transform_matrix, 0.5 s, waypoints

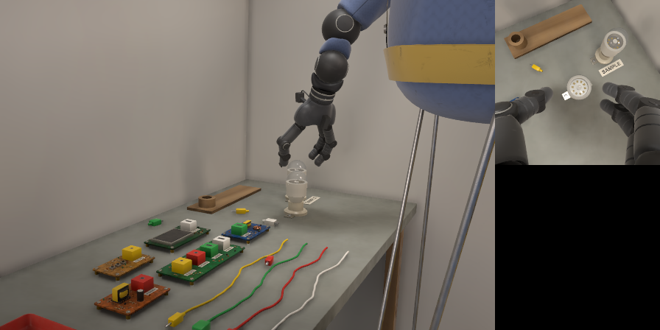R 429 -720 159, 31 -31 -90, -66 -75 2, 78, tips 0 -51 176, 15 50 178, -15 50 178. Base. Camera 137 569 408, 32 -93 -20, -94 -33 2
matrix: 0.679 -0.664 0.312 0.429 -0.590 -0.747 -0.307 -0.720 0.437 0.024 -0.899 0.159; gripper: 0.078; thumb: 0.000 -0.051 0.176; index: 0.015 0.050 0.178; middle: -0.015 0.050 0.178
base: 0.000 0.000 0.000

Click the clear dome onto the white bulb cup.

matrix: 0.666 -0.669 0.330 0.387 -0.570 -0.742 -0.354 -0.665 0.482 0.048 -0.875 0.225; gripper: 0.080; thumb: 0.000 -0.052 0.176
